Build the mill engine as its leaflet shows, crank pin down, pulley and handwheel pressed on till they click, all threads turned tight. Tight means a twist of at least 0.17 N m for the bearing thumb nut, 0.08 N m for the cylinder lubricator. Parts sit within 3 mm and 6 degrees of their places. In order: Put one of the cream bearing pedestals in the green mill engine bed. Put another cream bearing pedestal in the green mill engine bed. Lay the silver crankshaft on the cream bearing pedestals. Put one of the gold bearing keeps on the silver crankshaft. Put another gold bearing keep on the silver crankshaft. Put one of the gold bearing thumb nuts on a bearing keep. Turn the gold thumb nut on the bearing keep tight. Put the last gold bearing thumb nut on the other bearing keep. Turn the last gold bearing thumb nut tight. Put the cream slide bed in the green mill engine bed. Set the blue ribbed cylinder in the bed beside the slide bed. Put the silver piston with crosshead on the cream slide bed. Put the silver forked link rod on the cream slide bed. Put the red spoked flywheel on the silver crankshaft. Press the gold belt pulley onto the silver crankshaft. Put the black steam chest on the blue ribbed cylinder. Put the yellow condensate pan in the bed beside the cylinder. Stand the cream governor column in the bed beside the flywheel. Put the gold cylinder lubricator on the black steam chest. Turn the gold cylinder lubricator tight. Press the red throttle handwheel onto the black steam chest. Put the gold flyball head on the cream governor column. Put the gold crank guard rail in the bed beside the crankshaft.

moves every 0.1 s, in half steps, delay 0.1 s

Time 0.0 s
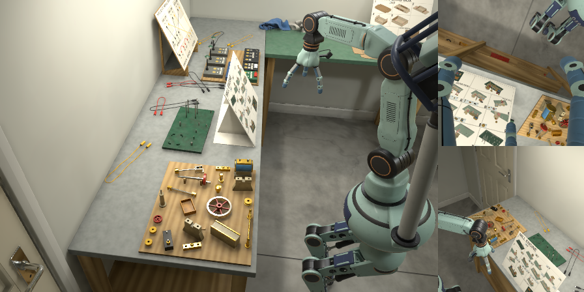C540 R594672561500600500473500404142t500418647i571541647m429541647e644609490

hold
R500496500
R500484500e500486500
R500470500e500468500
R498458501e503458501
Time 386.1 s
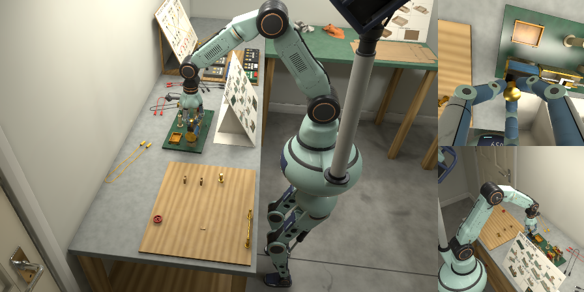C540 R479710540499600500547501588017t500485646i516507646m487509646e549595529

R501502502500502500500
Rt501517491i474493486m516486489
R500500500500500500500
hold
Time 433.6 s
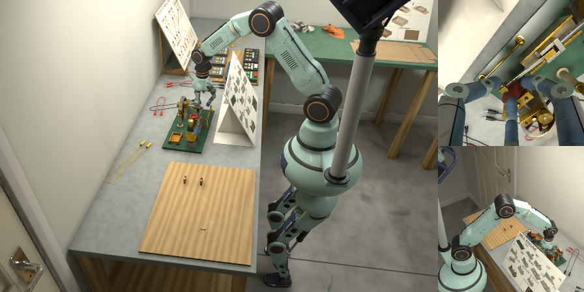C540 R488720589500600500400500491032t500475646i522513647m482512646e547604553

Rm490503503
Rm490503503
hold
Rm490504503
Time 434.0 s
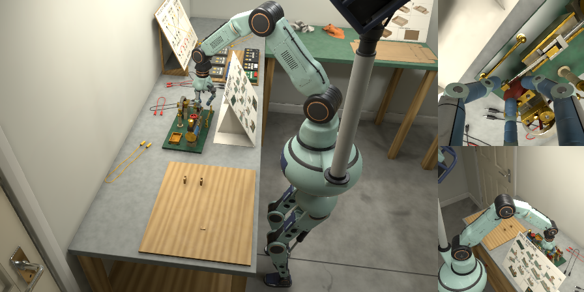C540 R489720590500600500400500491034t500475646i522513647m479511646e547604553

hold
R501504502
R501498502m490505504
R500492500
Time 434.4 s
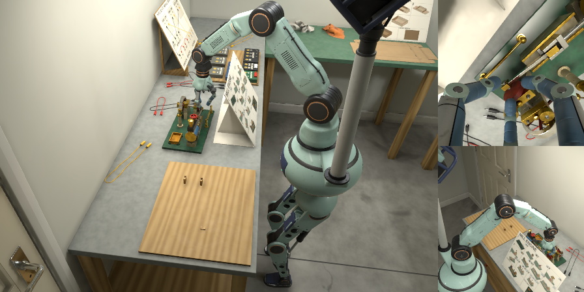C540 R489719590500600500400500491034t500475646i522513647m478512646e547604553

R493494489
R489500480500498500500m494503501
R492502484m498503500
Rm501501499
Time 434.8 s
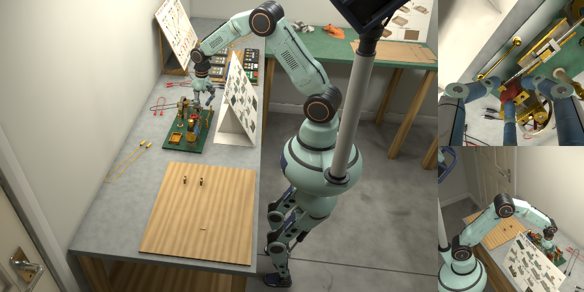C540 R487719587500600500400500490040t500475646i522513647m471515649e547603552

R500500500m506498498
Rm507497498
hold
R500504500
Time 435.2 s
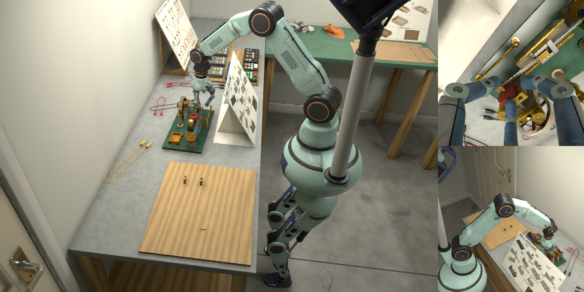C540 R487719587500600500400500490036t500475646i522513647m477513647e547603552

R500506500
R500508500
R500508500
R500500500
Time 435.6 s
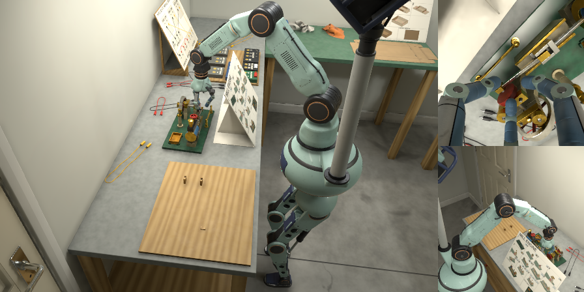C540 R487720587500600500400500490034t500475646i522513647m479513646e546604552

hold
hold
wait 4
R501500502
R501500504
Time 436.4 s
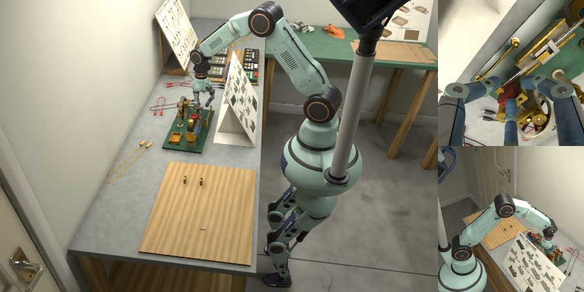C540 R487720587500600500400500490034t500475646i522513647m479513646e546604552

R501500504
R502498506
R502498506
R502500506
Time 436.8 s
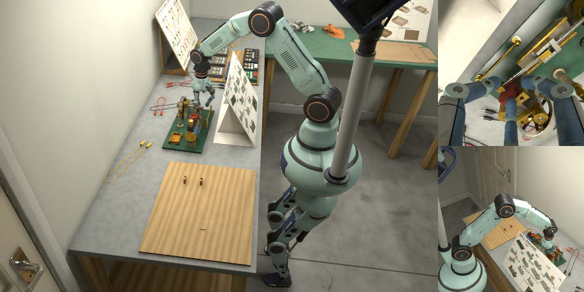C540 R487719588500600500400500490034t500475646i522513647m479513647e547604552

R502500506
R502500506
hold
hold
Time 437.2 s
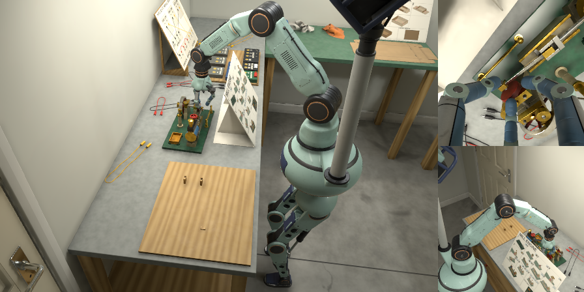C540 R488719589500600500400500490034t500475646i522513647m479513647e547604553

hold
R499496496
R498492494500502500500
R499496488
R498504484
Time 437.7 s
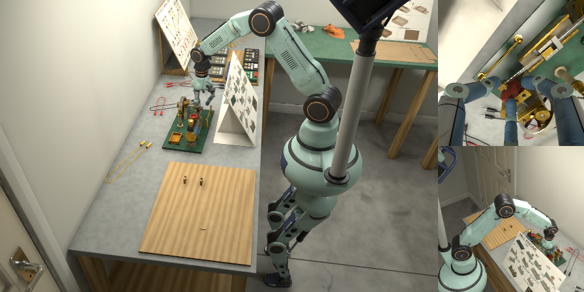C540 R488718589500600500400500491034t500475646i522513647m479513647e547603552

R497508488
R499508496
R500506500
R500506500
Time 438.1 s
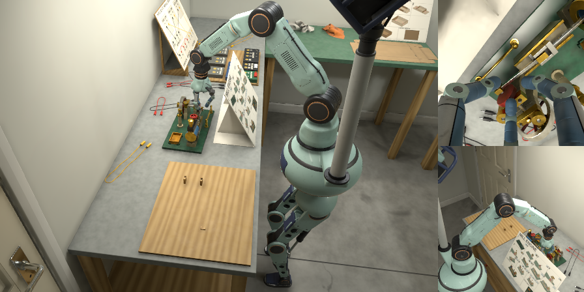C540 R487720587500600500400500491034t500475646i522513647m479513647e546604551

hold
hold
R501502504
R500500506
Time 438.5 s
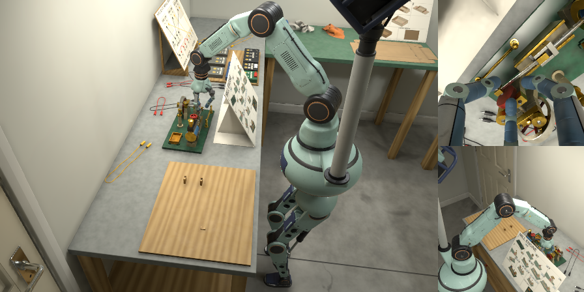C540 R487720586500600500400500491034t500475646i522513647m479512646e546604552

R500500506m498501501
R502500506m497501501
R502500506m496501501
R502500506m495501502
